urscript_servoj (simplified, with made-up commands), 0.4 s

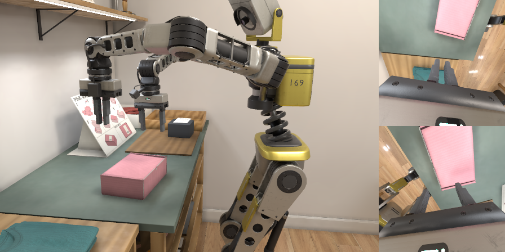R joints 99 0 -104 79 104 -78 1, 420 73 201, -4 1 -100, 96 -26 -4, 64. L joints 113 39 -117 74 110 -83 -71, 534 269 272, 0 0 -100, -98 19 0, 13. Torso joints 431. Base. Camera 220 1199 499, 6 -97 -25, -100 -6 1
right: servoj([1.7295, -0.0045, -1.8218, 1.3756, 1.8234, -1.3563, 0.0258])
right: rq_move(106)
left: servoj([1.9644, 0.6797, -2.0460, 1.2993, 1.9276, -1.4507, -1.2358])
left: rq_move(226)
set_torso([0.431])
set_base([0.000, 0.000, 0.0000])

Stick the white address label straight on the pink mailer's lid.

right: servoj([1.7448, 0.4275, -1.8778, 1.7077, 1.8509, -1.2893, 0.1726])
right: rq_move(126)
left: servoj([1.9626, 0.6778, -2.0456, 1.3000, 1.9267, -1.4497, -1.2340])
set_base([0.000, 0.000, 0.0001])
